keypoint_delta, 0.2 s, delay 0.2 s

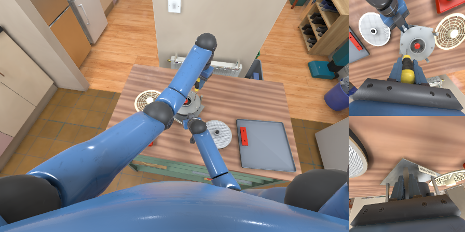R 83 822 431, -11 80 59, -98 0 -18, 15. L 115 595 510, 0 100 1, -79 -1 62, 27. Base. Head -1 61. Camera 873, 0 87 49, 100 0 0

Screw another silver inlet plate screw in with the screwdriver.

R500500500486500498514500503 L514500491522501483482500518 B500500500
